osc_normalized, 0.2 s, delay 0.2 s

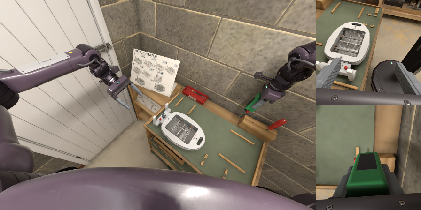R 525 -487 269, 0 2 -100, 87 -49 -1, 42. L 462 154 310, -35 -74 -58, -91 42 0, 91. Base. Head 5 54. Camera 131 4 742, 58 5 -81, 9 -100 0

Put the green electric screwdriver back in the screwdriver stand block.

[-0.008, -0.271, -0.008, -0.001, -0.011, -0.046, 0.41, 0.002, 0.000, -0.001, 0.000, 0.000, 0.000, -0.66, 0.000, 0.000, 0.000, 0.000, 0.000]
